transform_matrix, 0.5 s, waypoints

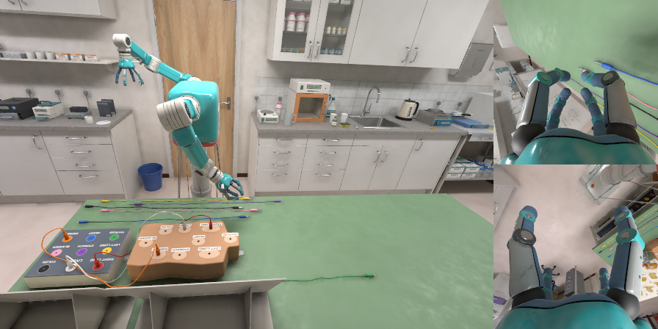R 398 -125 1396, -1 0 -100, 0 100 0, 126, tips 0 -73 123, 72 0 123, 0 72 123, -72 0 123. L -225 476 1005, -73 1 -68, 44 77 -47, 27, tips 0 20 123, 20 0 123, 0 -20 123, -21 0 124. Base. Camera -155 1350 1625, -10 -88 -47, -99 9 5
right matrix: -1.000 -0.003 -0.006 0.398 -0.003 1.000 0.000 -0.125 0.006 0.000 -1.000 1.396; gripper: 0.126; thumb: 0.000 -0.073 0.123; index: 0.072 0.000 0.123; middle: 0.000 0.072 0.123; ring: -0.072 0.000 0.123
left matrix: -0.521 0.444 -0.729 -0.225 0.643 0.766 0.006 0.476 0.561 -0.465 -0.685 1.005; gripper: 0.027; thumb: 0.000 0.020 0.123; index: 0.020 0.000 0.123; middle: 0.000 -0.020 0.123; ring: -0.021 0.000 0.124
base: 0.000 0.000 0.000

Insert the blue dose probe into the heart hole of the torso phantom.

right matrix: -1.000 -0.003 -0.007 0.398 -0.003 1.000 0.000 -0.125 0.007 0.000 -1.000 1.396
left matrix: -0.487 0.449 -0.749 -0.241 0.694 0.720 -0.020 0.439 0.530 -0.530 -0.662 0.955; ring: -0.020 0.000 0.124
